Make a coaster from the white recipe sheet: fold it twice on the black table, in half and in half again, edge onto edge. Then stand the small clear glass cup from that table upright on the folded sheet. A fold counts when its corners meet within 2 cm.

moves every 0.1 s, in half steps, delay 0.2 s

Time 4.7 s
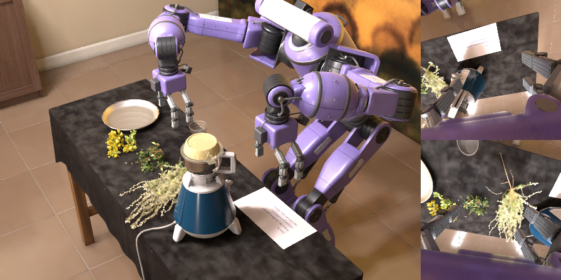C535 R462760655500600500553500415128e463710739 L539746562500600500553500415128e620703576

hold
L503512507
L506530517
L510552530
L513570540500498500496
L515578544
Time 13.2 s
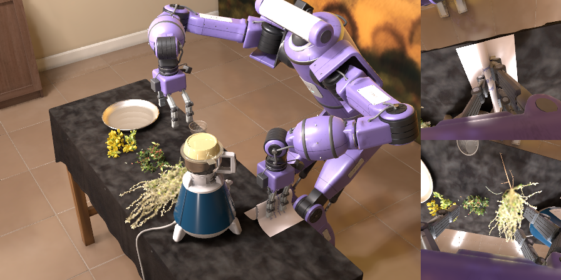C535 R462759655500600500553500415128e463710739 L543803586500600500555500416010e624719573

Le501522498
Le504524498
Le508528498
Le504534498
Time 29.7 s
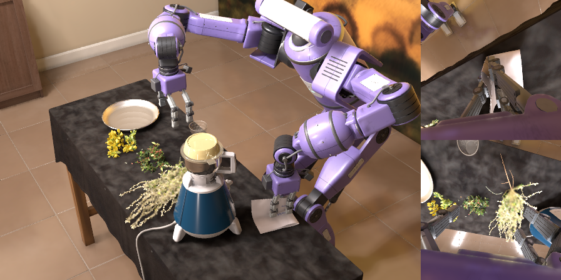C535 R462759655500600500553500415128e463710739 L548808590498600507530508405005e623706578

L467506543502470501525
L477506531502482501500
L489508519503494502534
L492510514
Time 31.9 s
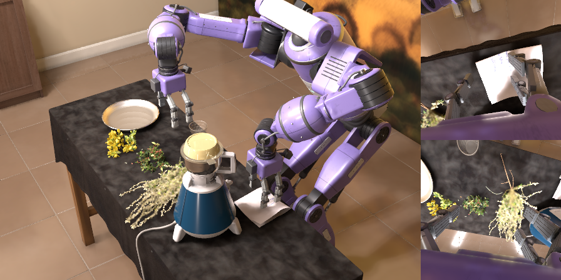C535 R462760655500600500553500415128e463710739 L536805607496600507552508415087e605696581

L512510479
L512518479500500500497
L511524481
L509526485500500500491
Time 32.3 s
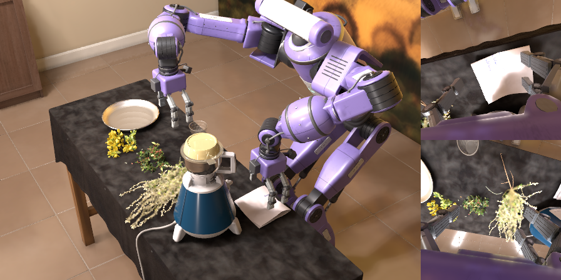C535 R462759655500600500553500415128e463710739 L538804604495600507551509414125e610698580

L504524489
L503522495498500499482
L502518497
L503514495502500501490
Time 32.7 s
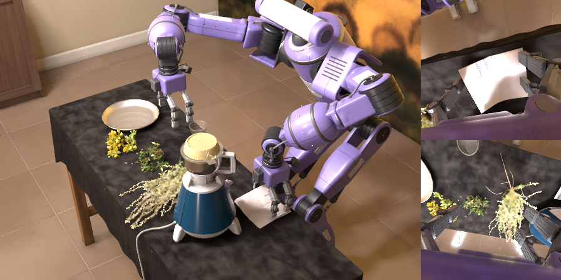C535 R462759655500600500553500415128e463710739 L540809600495600508551509414116e610700580

L504512493505500503490
L505508491509500505490
L508506491514500508490
L509502489517500510490
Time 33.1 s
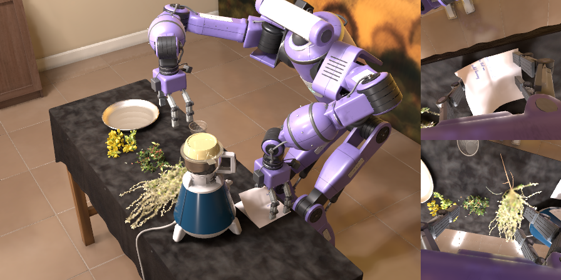C535 R463759656500600500553500415128e463710739 L541810598497600505551506414100e610699580

L508500486522500513490
L509498485524500514490
L509498485524500514490
L508498486524500514490
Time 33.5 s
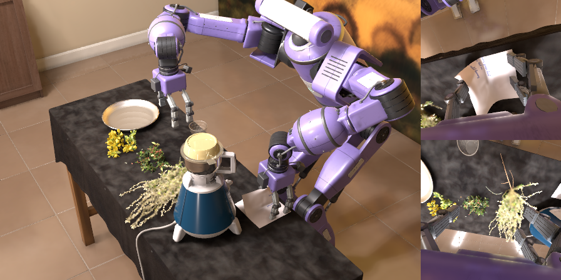C535 R462759655500600500553500415128e463710739 L543808596492599514551516415084e620704578

L509498485526500515490
L509500485526500515490
L510502487522500513490
L507504488517500510490
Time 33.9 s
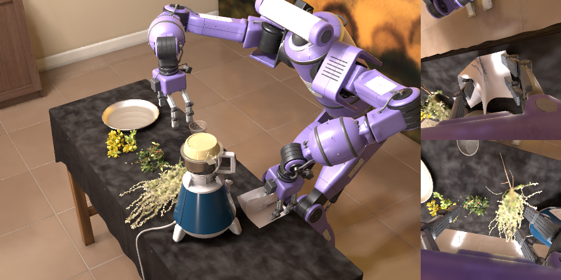C535 R462759655500600500553500415128e463710739 L545806592482594530548535420064e631711578

L506506490510500506490
L507508492505500503490
L506508494502500501490
L505506496498500499500
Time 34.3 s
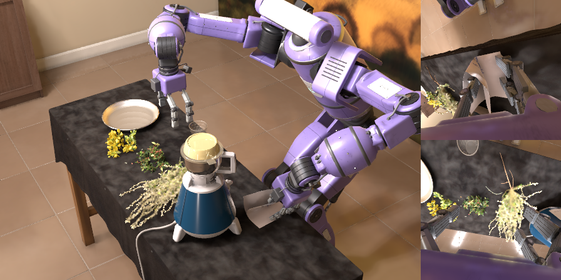C535 R462759655500600500553500415128e463710739 L547806589476588541545547424045e636714578

L504500498489500491505
L501494498477500484513
L501494498469500481500
L501500498469500481518
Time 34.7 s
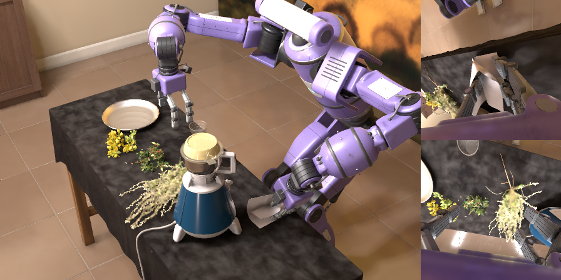C535 R462759655500600500553500415128e463710739 L548807588478590538546544423035e636714578

L502504497469500481500
L500506496469500481500
L499506497474500485500
L501506498479500488500e461484500
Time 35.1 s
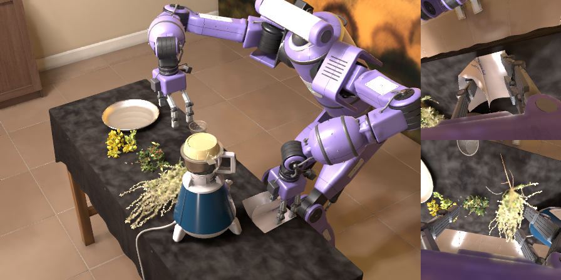C535 R462759655500600500553500415128e463710739 L548806587491598515551518416055e630710578

L500504500486500492500
L502506501491502495500
hold
L500502500498500499500
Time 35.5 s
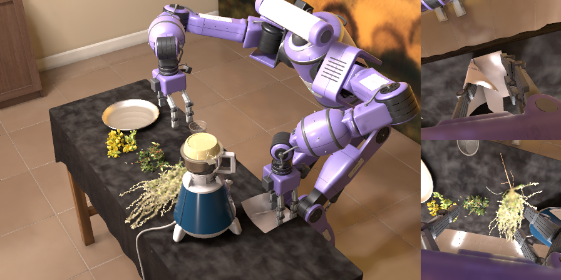C535 R462760655500600500553500415128e463710739 L548808587501600499552499414055e621705578

hold
hold
hold
hold
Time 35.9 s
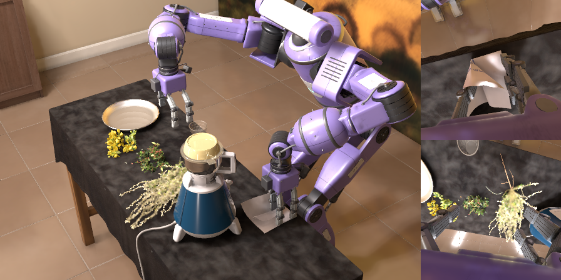C535 R462759655500600500553500415128e463710739 L548808587502600497551496414055e620705578

L500488500
L500470500
L500452500
L499440502500500500507
L498440508
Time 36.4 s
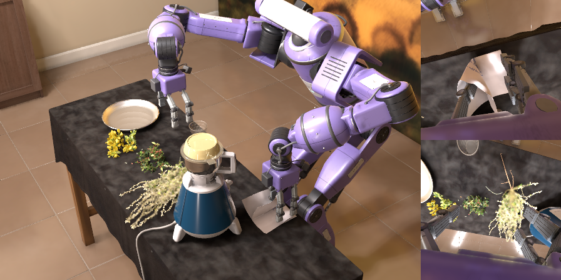C535 R462760655500600500553500415128e463710739 L548803587502600497551496414055e622705578

L492448514502500501540
L480474530506500501540
L469498544510498503540
L469508544507498504539
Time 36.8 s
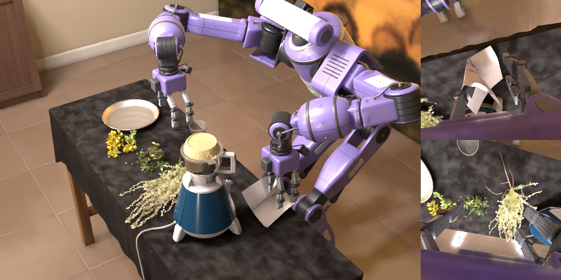C535 R462759655500600500553500415128e463710739 L547791589501600498551498414071e627706579

L475508538507500504533
L484506527
L490504517503500502500
L494502510
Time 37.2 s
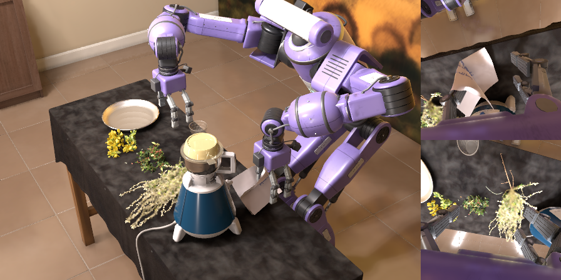C535 R462760655500600500553500415128e463710739 L541792598498600503552504415095e619701579

hold
hold
hold
hold
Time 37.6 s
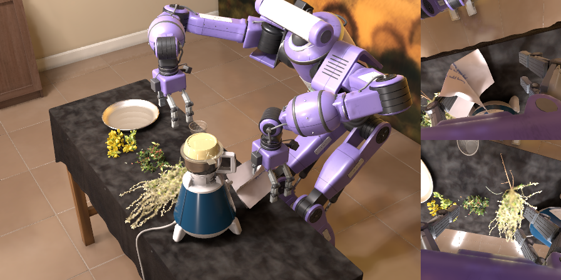C535 R462759655500600500553500415128e463710739 L539793600498600504552505415127e617700580

hold
hold
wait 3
L504494493500498500471
L507488488500498500460
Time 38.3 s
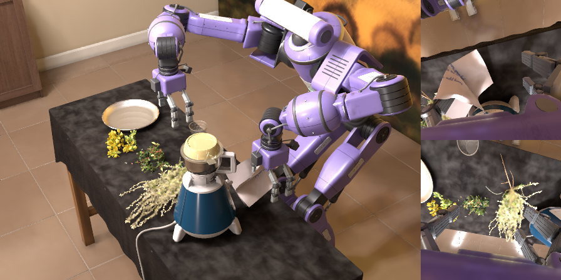C535 R462760655500600500553500415128e463710739 L540793600498600504552505415128e617700580

L510486483500500500460
L511486481500500500460
L514490480500500500460
L512494479500500500460
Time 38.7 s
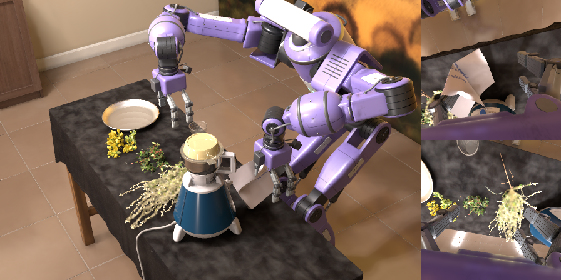C535 R462759655500600500553500415128e463710739 L541790597497600504553505415108e621702579

L512498479500500500474
L512504479500500500484
L511510481
L509516485
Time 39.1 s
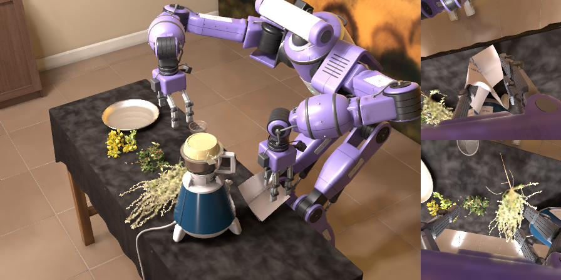C535 R462760655500600500553500415128e463710739 L544789593497600505552506415050e626705579

L506524490
L503532495503500502500
L500534500
L498534503503500502500
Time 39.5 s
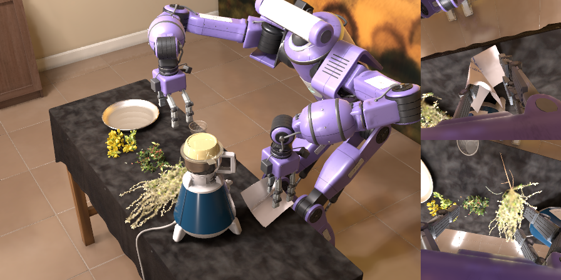C535 R462759655500600500553500415128e463710739 L546794590497600505553506415048e628707579

L496534507503500502500
L496532507505498503500
L497528505
L498524503502500504500
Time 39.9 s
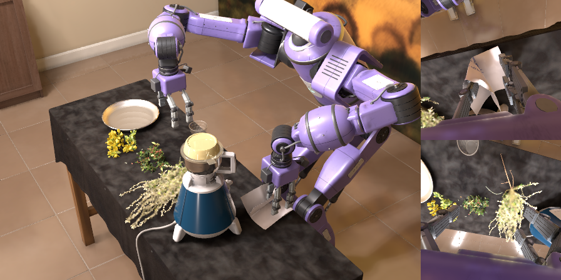C535 R462760655500600500553500415128e463710739 L545801591495600508552509415048e625706578

L497522505504500505500
L498518503
L499514502502500501500
L500512500
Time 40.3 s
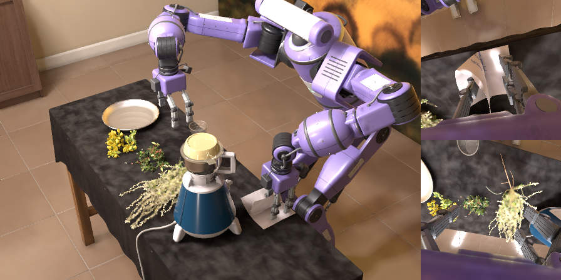C535 R462759655500600500553500415128e463710739 L545807591493599511553513416048e623706578

L500512500
hold
hold
hold
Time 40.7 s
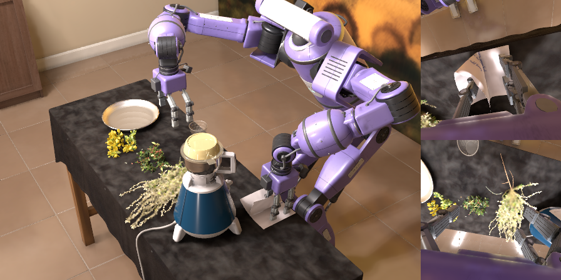C535 R463759655500600500553500415128e463710739 L545807591493599511553512416048e622705578

L500508500515500509514
L501504498526500515530
L502502501531502519500
L499500506531502519540
L493502512524500514540
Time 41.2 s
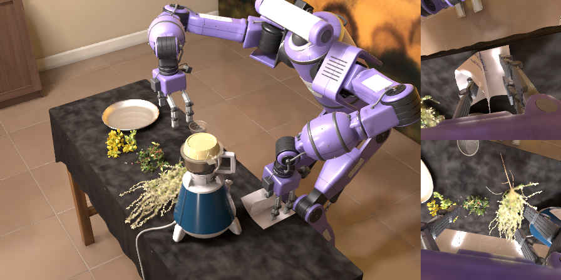C535 R463759655500600500553500415128e463710739 L545806591488598518552522418048e627708578

L492504514517500510540
L491504515510500506539
L491504518503500502534
L489506522498500499500
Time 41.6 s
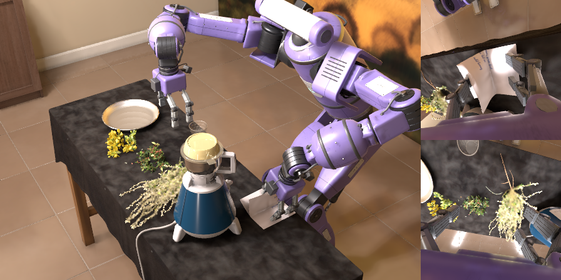C535 R462760655500600500553500415128e463710739 L544805593479592534548540422093e632711578

L487508522495500497500
L487512522491500495500
L488518521490500494500
L491518515490500494500
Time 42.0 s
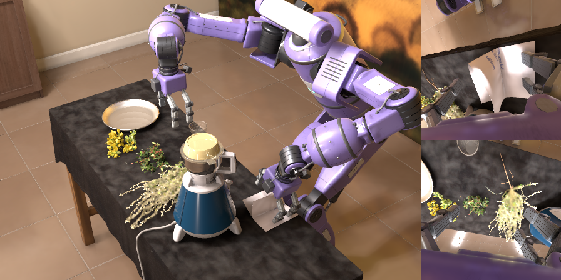C535 R462759655500600500553500415128e463710739 L541806597480592533549539422128e628709578

L496518511488500493500e467486501
L498520508486500492500e461486502
L498522508485500491500e450482505
L498522508483500490500
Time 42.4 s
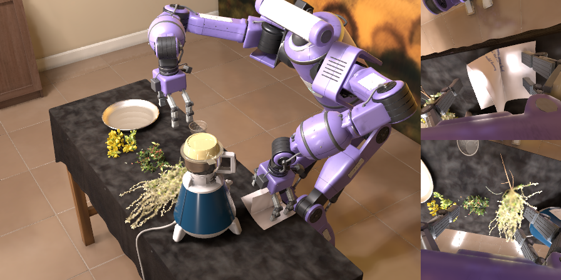C535 R462759655500600500553500415128e463710739 L539809600486597522551526418128e619704578

L499522506486500492500
L500516504493500496500
hold
hold
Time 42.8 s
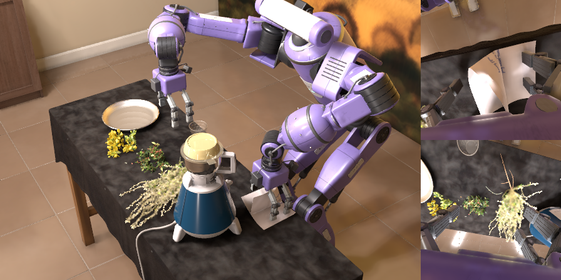C535 R462759655500600500553500415128e463711739 L539812600496600507553508415128e606699580

hold
hold
hold
L499500502502498501500
L502494501498498499500
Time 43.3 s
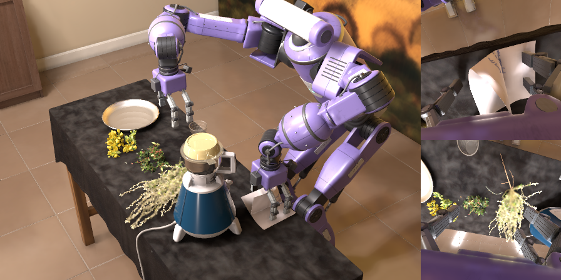C535 R462759655500600500553500415128e463711739 L539812600497600505552506415128e604698581

L507492497498500499500
L515494495498500499500
L519500492502498501500
L516504493
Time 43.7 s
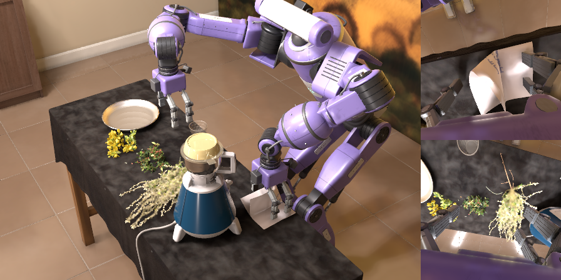C535 R462760655500600500553500415128e463711739 L540811600498600503553504415128e605697581

L509510493503500502500
L502514497503500502500
L500510500503500502500
L500506500505500503477
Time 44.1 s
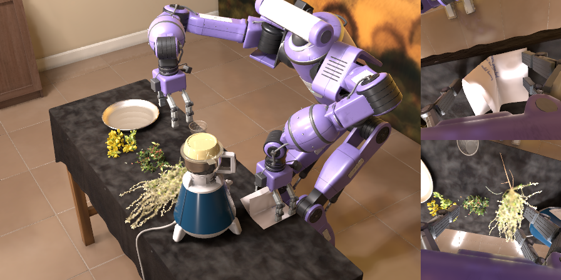C535 R462759655500600500553500415128e463711739 L543812599497600505554506416128e609699580

L502502497
L507498492505500503465
L509494489505500503500
L508492486505500503460
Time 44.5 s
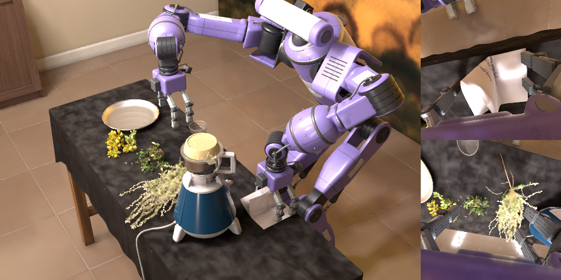C535 R462760655500600500553500415128e463711739 L543812598496600506554507416128e611700580

L508490486509500505460
L507492488514500508460
L506498490519500511490
L508502491524500514490
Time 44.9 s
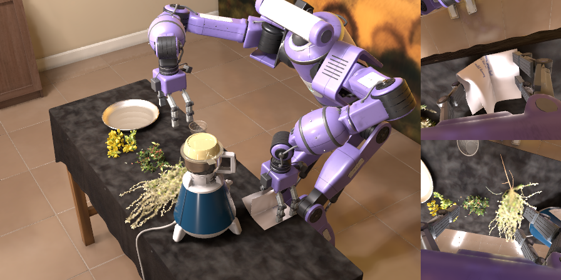C535 R463759656500600500553500415128e463711739 L546808594494599509553510416092e619703579

L509502489525500517490
L510502487525500517490
L511500486526500515490
L508500486526500515490
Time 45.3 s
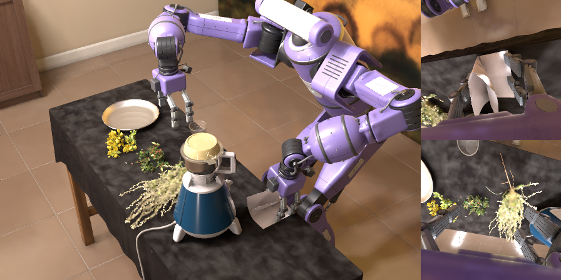C535 R462760655500600500553500415128e463711739 L547806592485596523552527419074e632711578

L510504487522500513490
L511504486517500510490
L508506486510500506490
L506506490
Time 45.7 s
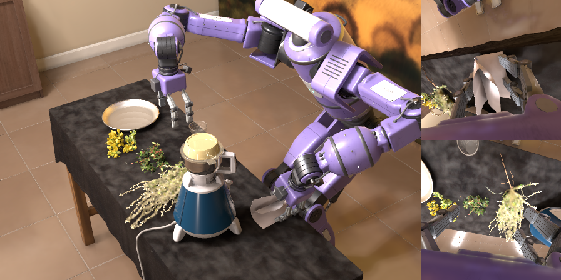C535 R462759655500600500553500415128e463711739 L549806588476589538548545425064e640718579

L504506493502500501490
L503506495498500499490
L502498497487502490490
L501492498475502483500
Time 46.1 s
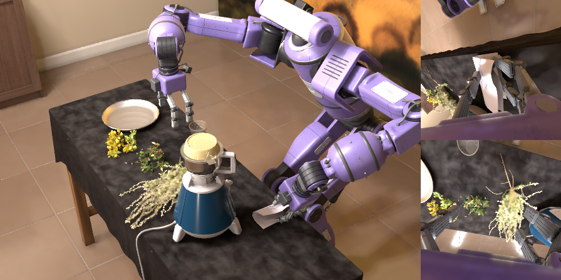C535 R462759655500600500553500415128e463711739 L551807586474587541547548426046e642719579

L500494500469500481506
L501500498469500481511
L502504497470500480500
L502506497470500480500
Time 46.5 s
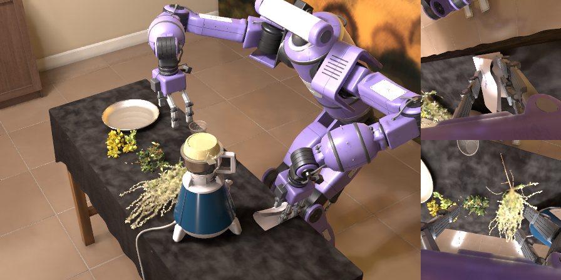C535 R462759655500600500553500415128e463711739 L551806586485596524551528419044e640717579

L501506498474500485500
L501506498479500488500
L500506500486500492500
L499504502491500495500
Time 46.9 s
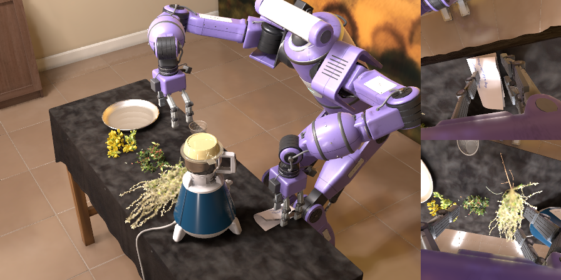C535 R462760655500600500553500415128e463711739 L552807585498600503553504416055e630709578

L500504500495500497500
hold
hold
hold
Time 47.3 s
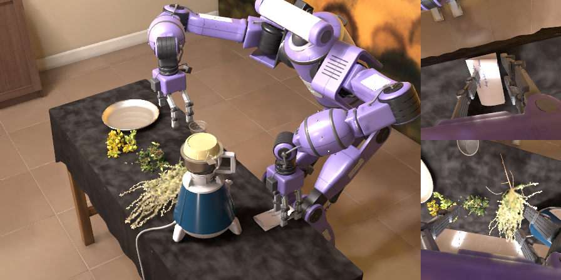C535 R462759655500600500553500415128e463711739 L551808585502600497553496416055e624706578

L500498500487500490508e469486500
L500494500474500482500
L499494502467500480500
L498494503467500480500
L498494503468500479500
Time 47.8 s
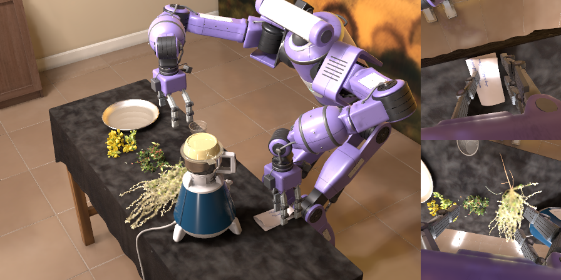C535 R462759655500600500553500415128e463710739 L551807585508599488553485416056e617703579

L497494505470500480489e401474525
L496494507470500480500e407492523
L495496509470500480474e408506522
L494502510474500485500e422516516
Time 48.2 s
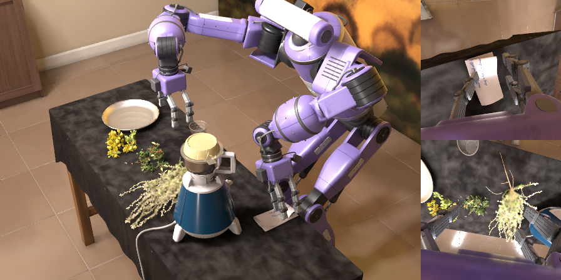C535 R462760655500600500553500415128e463710739 L551805587522591465549459423063e597695583

L493504512483500490487e445524509
L494506510498500499500e493526491
L496510507514500508500e542526474
L502510501526500515500e574518470
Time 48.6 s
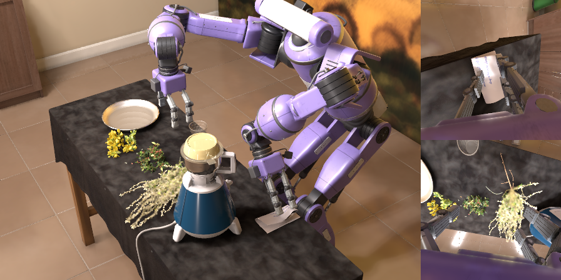C535 R462760655500600500553500415128e463711739 L549804589532580449543440433035e581698586

L502506497531500519500e592512471
L503506495530500520500
L504506493530500520500
L506506494531500519500
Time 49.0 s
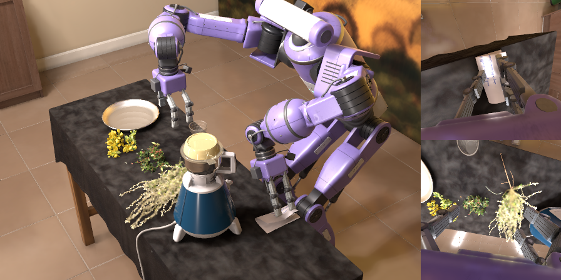C535 R462759655500600500553500415128e463710739 L549806589524590463548456424034e595702581

L506508494531500519500
L506510494529500518500
L504512493526500515500
L503512495519500511500
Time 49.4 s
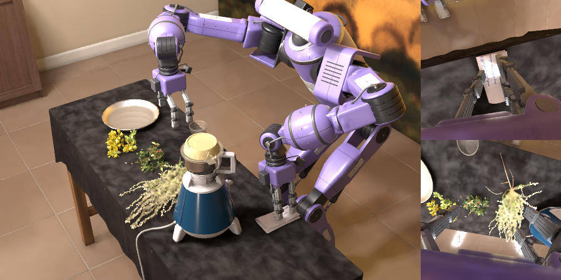C535 R462760655500600500553500415128e463710739 L550807588510598485553482417035e615706577

L502512497510500506500
L501510498503500502500
L501510498
hold
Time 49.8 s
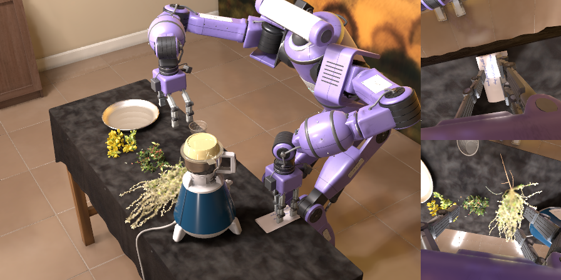C535 R463759655500600500553500415128e463710739 L550808587500600500553500415035e625709577

hold
R509510520499500502495 L501486498
R520518545498500503487 L504458498
R529526569497500505500 L509428493
